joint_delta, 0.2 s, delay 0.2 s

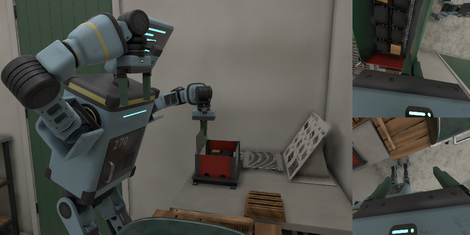R joints 158 54 -88 110 -48 115 -114, 326 -266 442, 0 0 -100, 0 -100 0, 110. L joints 136 88 -103 136 98 -99 -34, 311 384 191, 0 3 -100, -99 -14 0, 3. Torso joints 454. Base. Camera 772 -968 532, -41 90 -18, 91 41 -2

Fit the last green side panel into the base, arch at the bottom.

R500500500501500500500500 L487514495499491521485497 B500500500
